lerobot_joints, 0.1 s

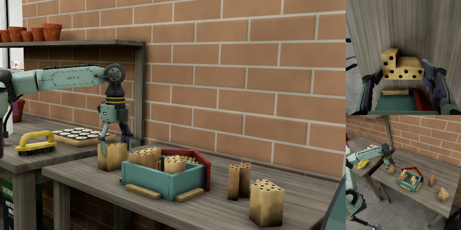R joints -69 102 79 107 -105 -96 47, 680 116 73, 0 0 -100, 100 7 0, 83. Torso joints 618. Base. Camera -19 -880 360, 69 71 -14, 72 -69 3
{"j1.pos": -69.3, "j2.pos": 102.5, "j3.pos": 79.5, "j4.pos": 106.7, "j5.pos": -104.9, "j6.pos": -96.4, "j7.pos": 46.9, "grip.pos": 69, "t1.pos": 618.1, "forward.pos": 0.0, "left.pos": 0.0, "turn_left.pos": 0.0}

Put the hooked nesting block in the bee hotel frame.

{"j1.pos": -69.2, "j2.pos": 102.9, "j3.pos": 78.8, "j4.pos": 106.4, "j5.pos": -105.5, "j6.pos": -97.0, "j7.pos": 46.8, "grip.pos": 61, "t1.pos": 618.2, "forward.pos": -0.1, "left.pos": 0.1, "turn_left.pos": 0.0}
